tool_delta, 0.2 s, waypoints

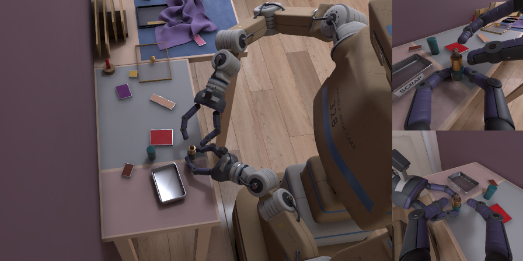R 26 1033 615, -37 46 -81, -91 0 42, 37, tips 0 -27 146, 0 26 147. L 22 1086 591, -77 34 53, 57 0 82, 21, tips 0 18 146, 0 -19 146. Base. Camera 1103, 2 85 53, 100 -3 0

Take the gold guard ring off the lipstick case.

R491500522500501501501t500500500i500501500 L500500500499500500484t500494498i500509497 B500500500
